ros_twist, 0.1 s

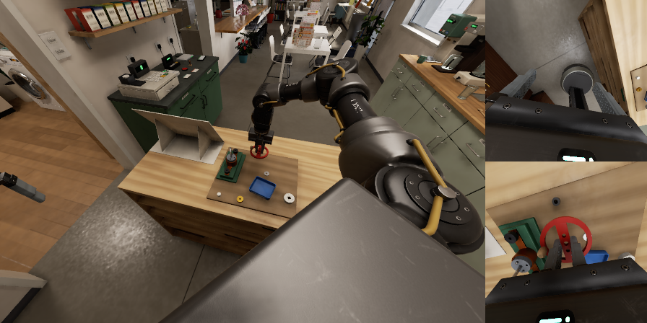R 540 -440 126, 0 0 -100, -77 -64 0, 18. L 549 315 360, 0 0 -100, 0 -100 0, 110. Head -35 49. Camera 114 -44 712, 54 -37 -76, -57 -82 0

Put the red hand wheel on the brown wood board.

right_twist: {linear: {x: -0.072, y: -0.128, z: -0.139}, angular: {x: 0.00, y: 0.00, z: 0.00}}
right_gripper: {position: 0.000}
left_twist: {linear: {x: 0.000, y: -0.001, z: 0.000}, angular: {x: 0.00, y: 0.00, z: 0.00}}
left_gripper: {position: 0.110}
head: {pan: 0.00, tilt: 0.00}
